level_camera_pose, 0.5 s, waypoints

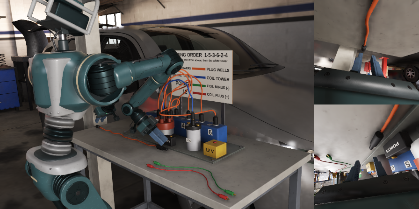R 3 452 1294, 68 69 -24, 34 0 94, 39. L -353 450 1697, -48 69 54, -75 -1 -66, 24. Base. Camera 1330, -1 22 98, 100 5 0
R501613574568569476534500594039 L412613674452569554425499434024 B500500500

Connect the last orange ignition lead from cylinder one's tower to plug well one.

R501613573 B506542500
